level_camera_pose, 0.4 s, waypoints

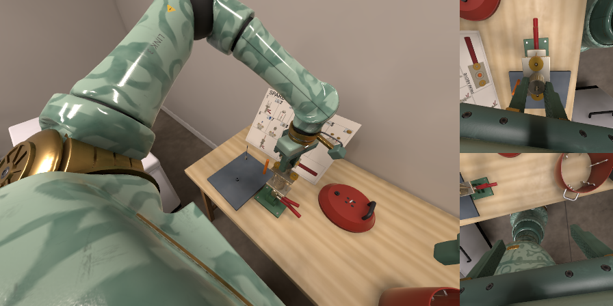R 278 193 -14, 0 100 0, 70 0 -71, 110. L 176 377 284, 0 100 0, -88 0 -48, 26. Base. Camera 622, 0 75 66, 100 0 0
R569548247500600500570500429110 L544594321500600500412500452026 B500500500

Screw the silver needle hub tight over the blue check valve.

L544594321500600500406500534022
